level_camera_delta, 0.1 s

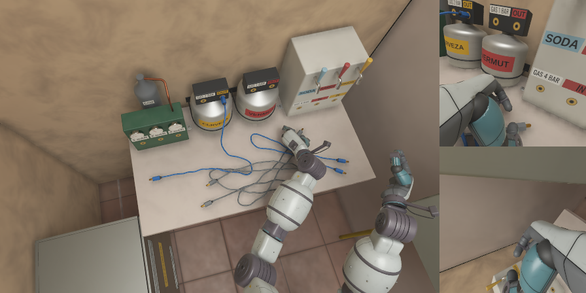R 574 885 337, -10 -25 96, 63 73 25, 17, tips 24 32 133, 25 85 136, 9 54 93. L 350 1205 533, 39 74 55, 81 0 -58, 14, tips 24 -34 133, 26 -82 135, 8 -54 92. Base. Camera 1243, 0 93 37, 100 0 0

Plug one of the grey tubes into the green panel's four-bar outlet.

R500500501500500500501t500500500i500500500m500500499 L512527515500499500496t500498500i500500500 B500500500
